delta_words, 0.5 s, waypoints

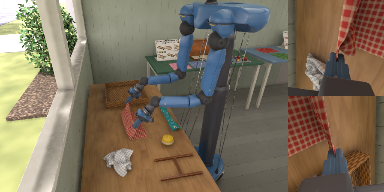R -151 818 1409, -62 77 -14, -75 -64 -17, 2. L -77 818 1080, -63 77 -14, 75 64 17, 2. Base. Camera 929, -1 48 88, 100 2 0

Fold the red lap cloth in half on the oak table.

R right 32 down 27 away 6 open 2 L right 32 down 27 away 7 open 2 B500500500
